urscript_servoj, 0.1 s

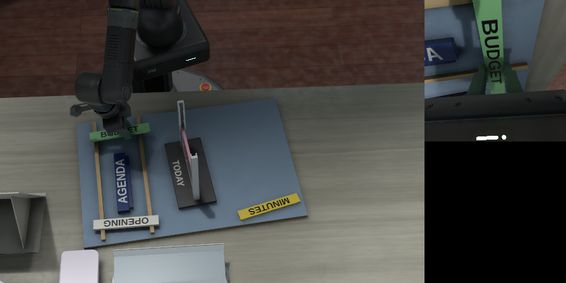R joints 31 41 91 16 60 63, 423 -226 56, -3 30 -95, -97 22 9, 27. Torso joints 372. Camera 1622 -437 1619, -55 21 -81, 37 93 -1
servoj([0.5381, 0.7114, 1.5895, 0.2867, 1.0398, 1.0990])
rq_move(193)
set_torso([0.372])

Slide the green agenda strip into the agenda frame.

servoj([0.5457, 0.7418, 1.4858, 0.3371, 1.2258, 1.2061])
rq_move(255)
